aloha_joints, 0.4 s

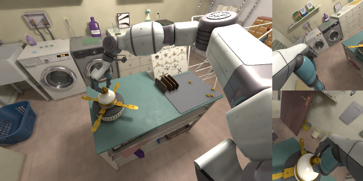R joints 112 40 -106 97 127 -55 -62, 644 -46 241, 1 1 -100, -25 97 1, 29, tips 21 33 153, 34 83 155, 9 83 154. L joints 13 84 46 125 90 -98 31, 454 477 558, 0 0 -100, -100 0 0, 119, tips 21 14 152, 30 -130 154, 6 -130 154. Torso joints 529. Base. Head -25 46. Camera 150 -34 686, 63 -29 -72, -42 -91 0
[0.234, 1.461, 0.797, 2.180, 1.562, -1.708, 0.533, 1.00, 0.021, 0.014, 0.152, 0.030, -0.130, 0.154, 0.006, -0.130, 0.154, 1.959, 0.699, -1.856, 1.702, 2.210, -0.958, -1.086, 0.25, 0.021, 0.033, 0.153, 0.034, 0.083, 0.155, 0.009, 0.083, 0.154, 0.529, 0.000, 0.000, 0.000, -0.437, 0.804]

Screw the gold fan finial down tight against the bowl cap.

[0.233, 1.461, 0.796, 2.181, 1.562, -1.708, 0.534, 1.00, 0.021, 0.014, 0.152, 0.030, -0.130, 0.154, 0.006, -0.130, 0.154, 1.898, 0.494, -1.789, 1.446, 2.287, -1.524, -1.820, 0.25, 0.021, 0.033, 0.153, 0.034, 0.083, 0.155, 0.009, 0.083, 0.154, 0.529, 0.000, 0.000, 0.000, -0.436, 0.804]
